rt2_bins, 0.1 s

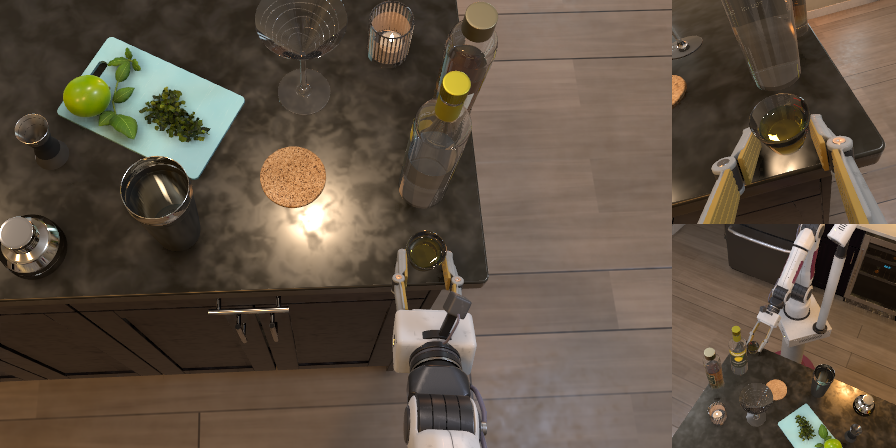R 384 307 1095, 65 55 -53, 65 -76 0, 52. Camera 62 210 2115, 26 21 -94, 68 -74 2

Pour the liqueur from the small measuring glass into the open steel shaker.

0 128 128 128 128 128 128 232
